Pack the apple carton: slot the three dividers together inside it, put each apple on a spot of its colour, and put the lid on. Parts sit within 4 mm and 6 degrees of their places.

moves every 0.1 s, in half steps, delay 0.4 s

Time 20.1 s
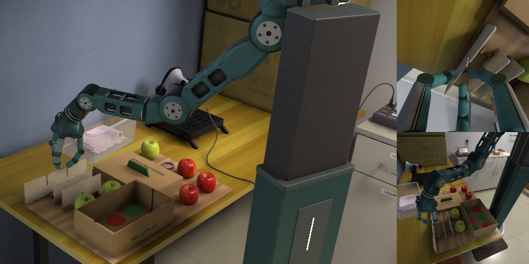C526 R412720626485597481577500437028t500478652i519511653m481511653e497655609

Rt500504501i495497500m505497500
Rt500504500i495497500m505497500
Rt500505500i495497500m505497500
Rt500506500i495497500m505497500
Rt500505500i495497500m505497500
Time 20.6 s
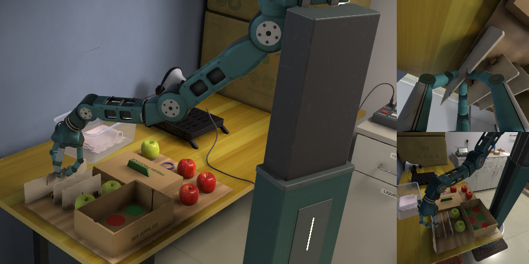C526 R412726626485597481577500437020t500482652i516509653m484509653e496654609

Rt500505500i495497500m505497500
Rt500500499i494497499m501499499
Rt500506497i493496496m507496496
Rt500517490i481489485m520488485
R498498501t500527483i471483474m531482474
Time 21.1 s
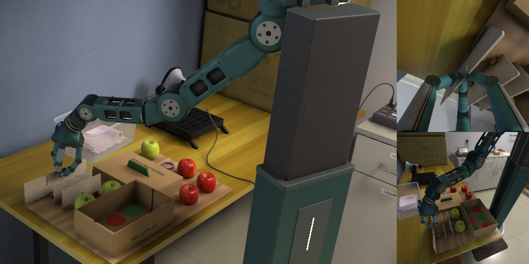C526 R412726626485597482577500437006t500488653i510506653m490506653e496654609

R498488501t500530479i469482470m533481469
R500470500t500529480i470482472m531481471
R502448499t500528481i469482471m532482470
R508426494
R522416482
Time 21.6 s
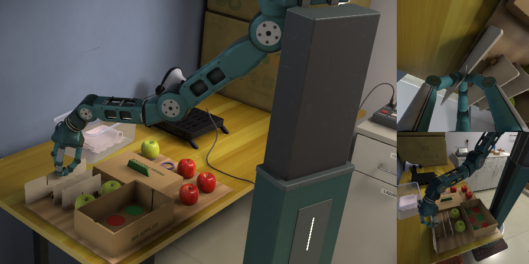C526 R412725626485597482577500437000t500490652i506503651m494503651e496654609

R542422467
R564440454
R579464444499498498500
R587486437
R589500436
